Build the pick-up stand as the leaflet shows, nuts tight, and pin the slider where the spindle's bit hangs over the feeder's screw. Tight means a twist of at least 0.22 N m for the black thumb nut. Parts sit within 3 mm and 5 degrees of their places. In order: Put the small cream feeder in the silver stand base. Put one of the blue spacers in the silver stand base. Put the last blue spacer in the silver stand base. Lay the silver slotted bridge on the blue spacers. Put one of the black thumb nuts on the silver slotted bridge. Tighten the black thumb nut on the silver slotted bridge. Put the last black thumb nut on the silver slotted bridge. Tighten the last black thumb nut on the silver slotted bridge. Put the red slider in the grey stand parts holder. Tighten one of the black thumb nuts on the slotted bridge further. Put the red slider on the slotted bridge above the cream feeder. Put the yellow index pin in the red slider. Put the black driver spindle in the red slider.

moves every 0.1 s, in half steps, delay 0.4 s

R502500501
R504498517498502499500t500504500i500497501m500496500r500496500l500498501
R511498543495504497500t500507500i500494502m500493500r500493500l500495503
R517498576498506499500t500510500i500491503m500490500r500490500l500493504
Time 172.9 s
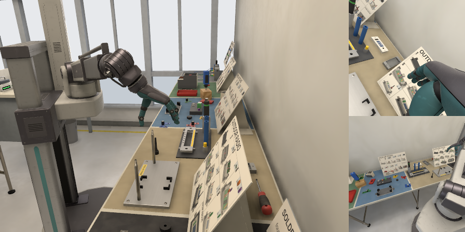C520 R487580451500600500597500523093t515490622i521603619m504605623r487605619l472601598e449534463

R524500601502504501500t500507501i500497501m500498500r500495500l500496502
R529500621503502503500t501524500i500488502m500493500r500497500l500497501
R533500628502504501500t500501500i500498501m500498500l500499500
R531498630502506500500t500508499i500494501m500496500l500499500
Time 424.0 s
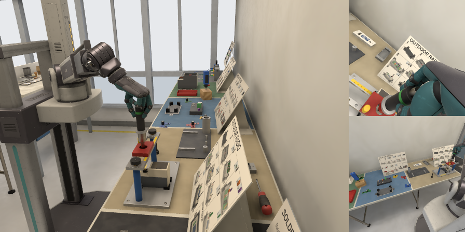C520 R471577459500600501599500486021t515527622i524563623m506563623r492529564l483531556e429533479

R503498505
hold
hold
hold
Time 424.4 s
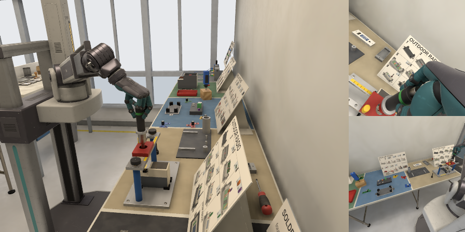C520 R471577459500600500599500486021t515527622i524563623m506563623r492529564l483531556e430533480

hold
R504500499500500503500
R508502497498500504500
R506504498
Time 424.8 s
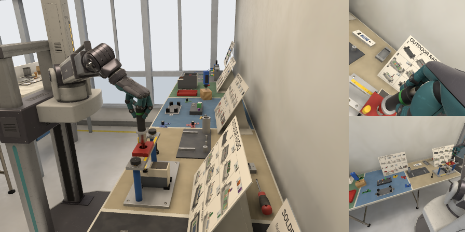C520 R471577460500600500599500486021t515527622i524563623m506563623r492529564l483531556e430533480

R504506499498500501500
R503508500
R501508502
R501508502
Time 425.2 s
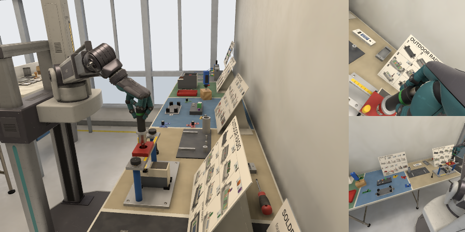C520 R472578459499600499599501486021t515527622i524563623m506563623r492529564l483531556e431533480

R502508499
R502510499
R501508502
R501508502
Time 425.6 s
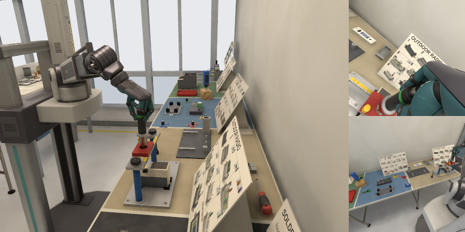C520 R472579459498600499599501486021t515527622i524563623m506563623r492529564l483531556e431535480

R501508502
R503508500
R503508500m499491497
R503508500
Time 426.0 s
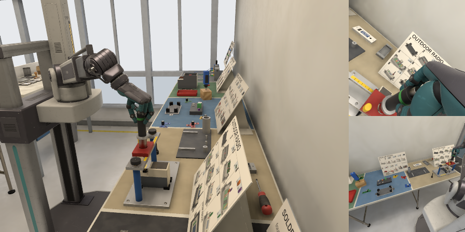C520 R472582459498600499599501486021t515527622i524563623m506563623r492529564l483531556e431537480

R501508502
R501508502
R501508502
R503508500
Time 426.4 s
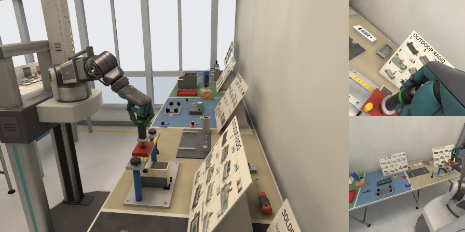C520 R472584459498600499599501486021t515527622i524563623m506563623r492529564l483531556e431539480

R503506500
R503506500
R501508502
R501510502
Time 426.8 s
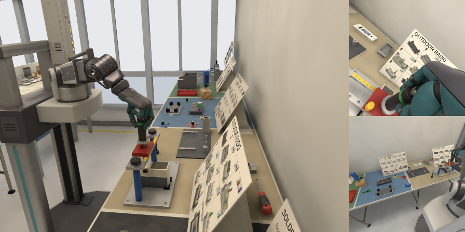C520 R472587459498600499599501486021t515527622i524563623m506563623r492529564l483531556e431541480

R500508500
R502508499
R503508500
R503508500
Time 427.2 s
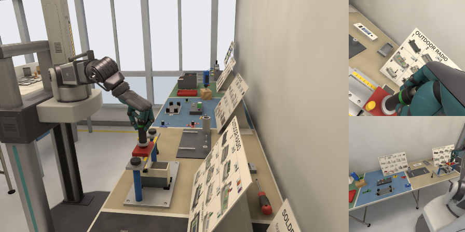C520 R472589459498600499599501486021t515527622i524563623m506563623r492529564l483531556e431543480

R501506502
hold
R503498500
hold
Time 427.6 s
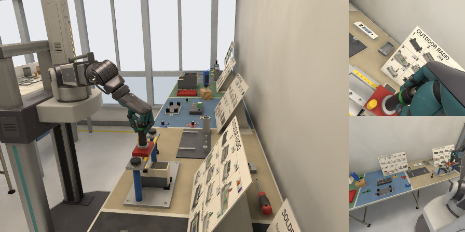C520 R472591459498600499599501486021t515527622i524563623m506563623r492529564l483531556e431544480

hold
hold
hold
hold
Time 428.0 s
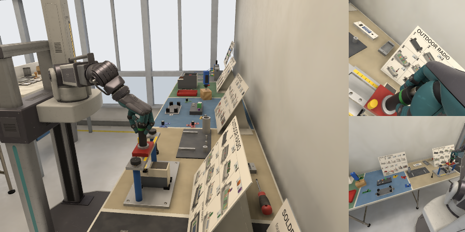C520 R472591459498600499599501486021t515527622i524563623m505563623r492529564l483531556e431544480

Rt503524491i498488497m500492497
R501502502t501512497i499494499m500496499r500500499
Rt500499500i500501500m500501500r500499500l501500500
Rr499500500l499500500
Rr500500499l499500500
Rt501500500i500501500m500501500r500501500l500500501
R502500499t500499500i500501500m500501500l501500500
Rt500495500i500506500m500506500r500500502l501500502
Rt500493499i499511499m500509499r500501505l501499505
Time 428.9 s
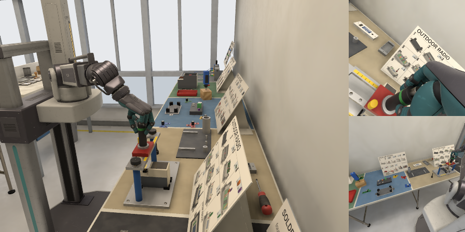C520 R472591459498600499599501486025t515525622i524565623m505565623r492529564l482531556e431544480

R503500500m501509499r499501506l500499508
Rt500498500i500504499l500500506
Rr499501503l500501504
Rr500501503
R503486500t500497500i500504500m500504500r500501503l500501502
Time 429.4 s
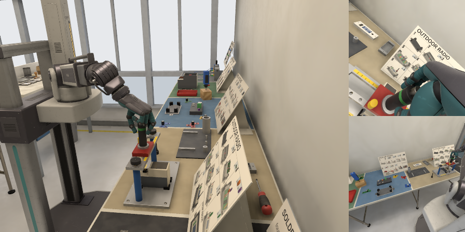C520 R472591459498600499599501486040t515519622i524575623m506573623r492530569l483530561e431544480

R503462500r500501503l500501502
R503438500t500497500r500501503l500501502
R501420502t501500500i499500500m500500501r500500503l500501505
R491422511t500497500i500503500m500503500
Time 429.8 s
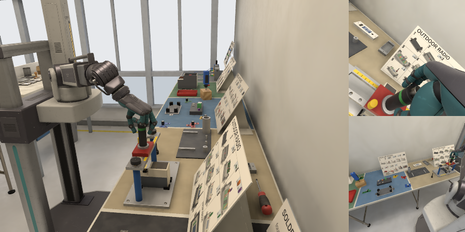C520 R472590459498600499599501486043t515519622i524576623m506577622r491531574l482531565e431544480

R476438529t500494500i500506500m500506500
R457458550502500499500
R441470569
R438480571502500499500
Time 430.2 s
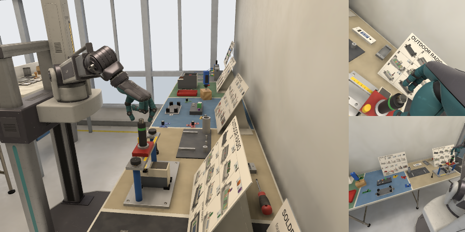C520 R471575460498600499599501486049t515516622i523580623m506580623r491531578l482532569e430531481

R446486563
R466492539
R487498516503498500500
hold
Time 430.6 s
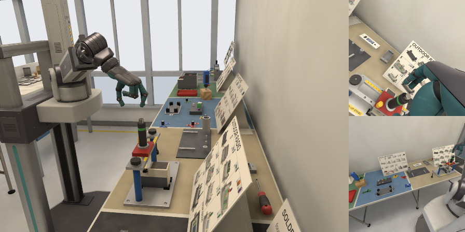C520 R460568473500600499599500485059t515511622i524585623m506585623r491531578l482532570e419526493

hold
hold
hold
hold
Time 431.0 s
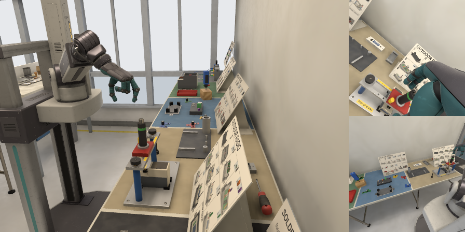C520 R455567478500600500599500486060t515510622i524585623m506585623r491531578l482532570e415526498

R502500499
hold
hold
hold
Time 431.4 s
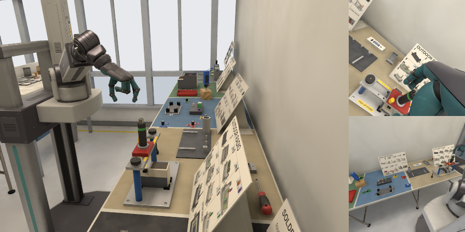C520 R455567478500600500599500486060t515510622i524585623m506585623r491531578l482532570e415526498

hold
hold
hold
hold
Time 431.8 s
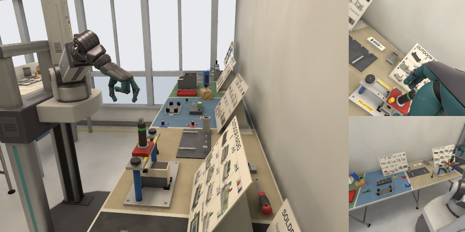C520 R455567477500600500599500486060t515510622i524585623m506585623r491531578l482532570e415526497

done
